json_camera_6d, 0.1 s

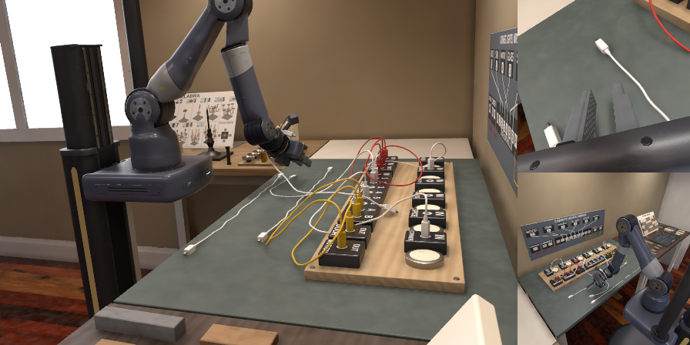R 136 -31 1471, 60 36 71, 73 11 -67, 21. Base. Camera 1187, -7 -97 -22
{"arm": {"position": [0.136, -0.031, 1.471], "rotation": [0.322, -0.926, 0.199, 0.733, 0.110, -0.671], "gripper": 0.021}, "base": [0.000, 0.000, 0.000]}

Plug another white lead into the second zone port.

{"arm": {"position": [0.173, -0.038, 1.481], "rotation": [0.309, -0.934, 0.178, 0.721, 0.108, -0.685], "gripper": 0.021}, "base": [0.000, 0.000, 0.000]}
